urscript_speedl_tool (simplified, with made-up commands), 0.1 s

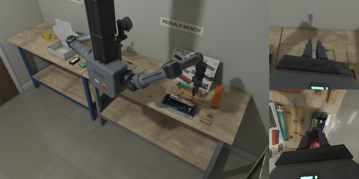R 454 1106 1208, -1 100 0, -22 0 -98, 31. L -162 1123 1913, 53 64 56, 72 0 -69, 18. Base. Camera 1316, -1 67 74, 100 2 0

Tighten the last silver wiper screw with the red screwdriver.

right: speedl(in_tool([0.005, 0.006, 0.000, 0.02, -0.02, 2.18]), a=5)
right: rq_move(196)
left: speedl(in_tool([0.000, 0.000, 0.000, 0.00, 0.00, 0.00]), a=5)
left: rq_move(205)
set_base([0.000, 0.000, 0.00])
